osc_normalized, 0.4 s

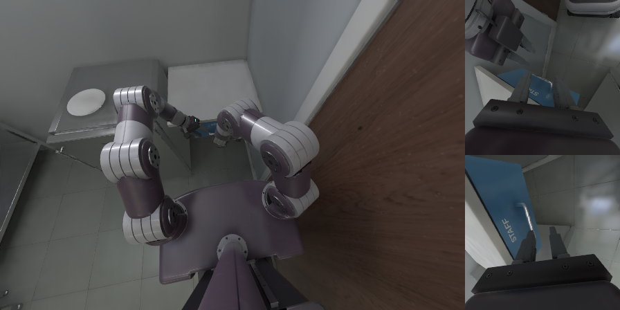R 481 -28 131, 50 0 -87, -87 3 -50, 30. L 502 65 187, -2 -54 -84, 2 84 -54, 44. Base. Camera 3 -10 916, 42 -8 -91, -18 -98 0

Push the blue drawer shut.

done
